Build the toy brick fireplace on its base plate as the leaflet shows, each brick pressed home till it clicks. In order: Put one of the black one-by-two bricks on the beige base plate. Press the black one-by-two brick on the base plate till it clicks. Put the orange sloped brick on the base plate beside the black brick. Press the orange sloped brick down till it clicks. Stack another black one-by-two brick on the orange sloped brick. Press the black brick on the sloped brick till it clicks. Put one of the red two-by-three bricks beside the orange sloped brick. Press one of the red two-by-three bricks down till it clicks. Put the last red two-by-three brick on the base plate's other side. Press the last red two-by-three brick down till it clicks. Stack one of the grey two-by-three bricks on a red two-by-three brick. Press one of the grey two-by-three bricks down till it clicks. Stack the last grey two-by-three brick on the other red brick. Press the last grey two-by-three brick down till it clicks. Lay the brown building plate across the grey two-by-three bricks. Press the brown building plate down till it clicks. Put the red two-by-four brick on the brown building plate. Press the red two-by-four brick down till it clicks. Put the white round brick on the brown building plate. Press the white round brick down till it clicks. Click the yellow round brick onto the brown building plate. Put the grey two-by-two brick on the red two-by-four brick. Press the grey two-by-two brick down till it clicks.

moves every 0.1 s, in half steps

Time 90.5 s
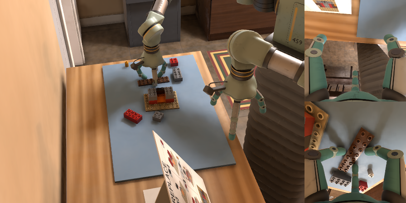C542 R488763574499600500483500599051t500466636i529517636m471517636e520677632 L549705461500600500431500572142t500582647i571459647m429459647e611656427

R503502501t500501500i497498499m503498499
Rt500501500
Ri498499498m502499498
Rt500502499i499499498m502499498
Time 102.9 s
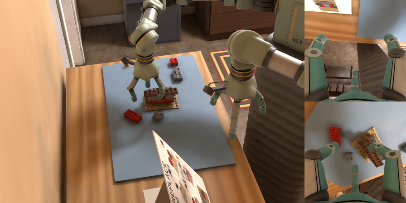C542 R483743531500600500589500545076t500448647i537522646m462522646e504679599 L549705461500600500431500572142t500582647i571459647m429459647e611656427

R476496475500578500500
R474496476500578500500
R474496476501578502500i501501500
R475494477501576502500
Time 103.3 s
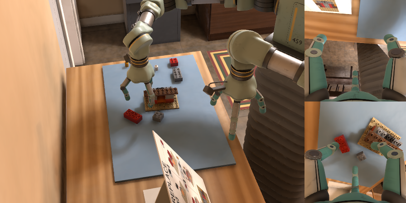C542 R479743527500600500600500500088t500448647i545525647m455526647e503681593 L549705461500600500431500572142t500582647i571459647m429459647e611656427

R477496476501576502500
R475496477498576501500
R475498477498576501500
R475498477498574501500
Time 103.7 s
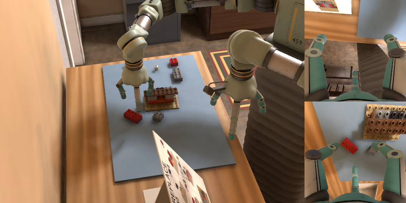C542 R474743523500600500590500456088t500448647i545526647m455526647e502683588 L549705461500600500431500572142t500582647i571459647m429459647e611656427

R477502476500574500500
R476508475500576500500
R476518475500576500500
R475526477501574502500
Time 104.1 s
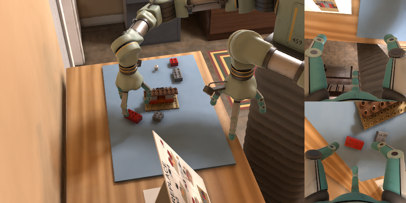C542 R469744518500600500562500421088t500448647i545526647m455526647e502685582 L549705461500600500431500572142t500582647i571459647m429459647e611656427

R483534482501556502500
R490536490501536502500
R498526497500518500500
hold
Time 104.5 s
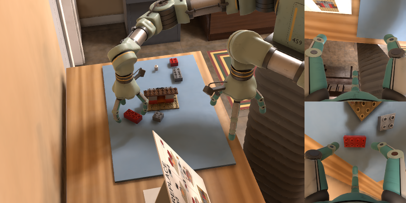C542 R466751516500600501539500408088t500448647i545526647m455526647e502689577 L549705461500600500431500572142t500582647i571459647m429459647e611656427

R503500501498502501500
hold
hold
hold
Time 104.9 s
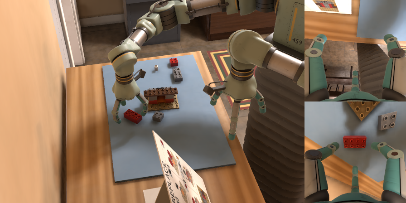C542 R466751516500600500538500407088t500448647i545526647m455526647e502690577 L549705461500600500431500572142t500582647i571459647m429459647e611656427

hold
R503510501
R503522501
R503534501
R502534499t500504500i497498500m503499500
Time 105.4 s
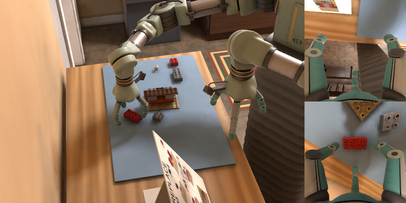C542 R466754516500600500538500407088t500448647i545526647m455526647e503692577 L549705461500600500431500572142t500582647i571459647m429459647e611656427

R503524501t500502500m504498500
R503514501t500505499i493496499m507496499
Rt500506500i495497500m505497500
R504500500t500510500i496498500m504497500
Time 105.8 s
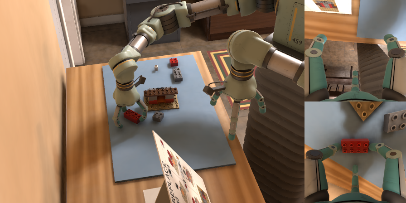C542 R466758516500600500538500407076t500453647i539522646m461523646e503694577 L549705461500600500431500572142t500582647i571459647m429459647e611656427

Rt500505500i496498500m504498500
Rt500501500i499500500m501500500
Rt500502499i494496499m504498499
Rt500505499i492494499m506496499
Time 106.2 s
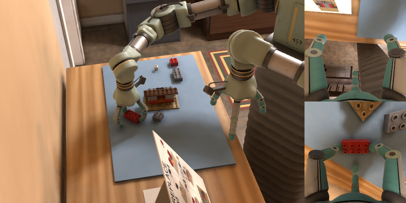C542 R466758516500600500538500407071t500456647i538523647m464521646e503694577 L549705461500600500431500572142t500582647i571459647m429459647e611656427

hold
Rt500507499i493494499m505497499
Ri494493499
R503494501
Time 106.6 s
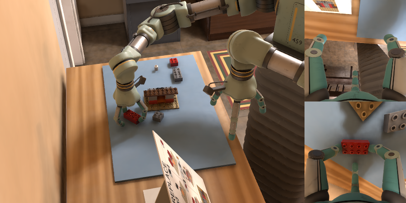C542 R466758516500600500538500407064t500457647i536523647m470517645e503694577 L549705461500600500431500572142t500582647i571459647m429459647e611656427

R503480501
R505462501500498500500
R512440505500494500500
R522430515500486500500
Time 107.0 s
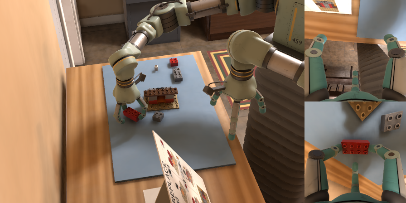C542 R467754516500600500539500408064t500457647i536523647m470517645e503691578 L549705461500600500431500572142t500582647i571459647m429459647e611656427

R545436530500470500500i495491498
R571450547500452500500
R593464562500436500500
R608470571502428499500
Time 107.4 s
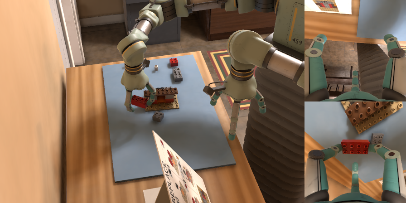C542 R476745523499600500560500420064t500457647i536522646m470517645e503686589 L549705461500600500431500572142t500582647i571459647m429459647e611656427

R611474572502426499500
R605478566502430499500
R581492552500446500500
R555506535500462500500
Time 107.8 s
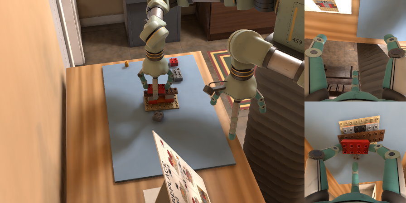C542 R493741535499600500587501450064t500457647i537522646m470517645e506683604 L549705461500600500431500572142t500582647i571459647m429459647e611656427

R529512518501480497500
hold
hold
hold
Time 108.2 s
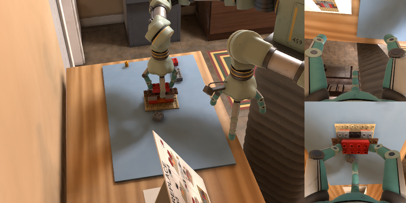C542 R496743537500600500591500458064t500457647i537522646m470517645e507683607 L549705461500600500431500572142t500582647i571459647m429459647e611656427

hold
hold
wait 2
R503498498501500502500
R502500496
